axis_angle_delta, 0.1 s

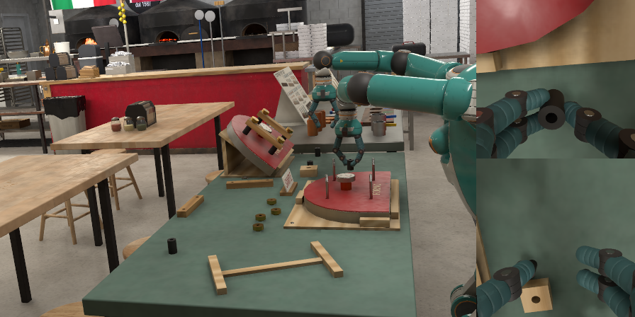R 541 -393 152, 0 0 -100, -100 0 0, 36, tips 0 -27 145, 12 26 147, -12 26 146. L 440 -187 57, 0 0 -100, 99 -12 0, 9, tips 0 13 144, 12 -13 146, -12 -13 146. Base. Camera 266 1682 522, 28 -93 -22, -96 -27 -8

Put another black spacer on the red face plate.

right position: 0.9 -2.4 -0.5; rotation: -0.88 -0.11 -0.47 0.1; gripper: 3.7; thumb: 0.0 0.0 0.1; index: 0.0 0.0 0.0; middle: 0.0 0.0 0.0
left position: -0.8 3.5 3.5; rotation: 0.48 0.87 -0.09 0.1; gripper: 0.0; thumb: 0.0 -1.9 -1.0; index: 0.0 1.5 -0.7; middle: 0.0 1.6 -0.7
base: 0.0 0.0 0.0
